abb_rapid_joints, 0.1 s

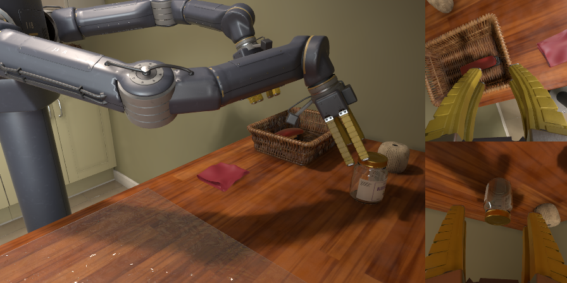R joints 72 29 -54 52 66 -93 -107, 871 -428 118, 46 -26 -85, 49 87 0, 99. L joints 99 2 -104 63 -99 65 -23, 747 -141 178, 29 -34 -90, -90 -41 -13, 46. Camera 458 -991 397, 14 92 -38, 99 -15 -1
T_ROB_R: MoveAbsJ [72.2,29.0,-53.7,52.4,66.2,-93.4,-107.0], vmax, fine, tool0;
T_ROB_R: g_MoveTo 98.9;
T_ROB_L: MoveAbsJ [98.6,1.5,-104.1,63.1,-98.7,65.2,-23.4], vmax, fine, tool0;
T_ROB_L: g_MoveTo 46.5;

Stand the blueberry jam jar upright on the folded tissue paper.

T_ROB_R: MoveAbsJ [72.7,26.0,-54.4,44.0,63.3,-86.4,-112.3], vmax, fine, tool0;
T_ROB_R: g_MoveTo 98.5;
T_ROB_L: g_MoveTo 45.1;
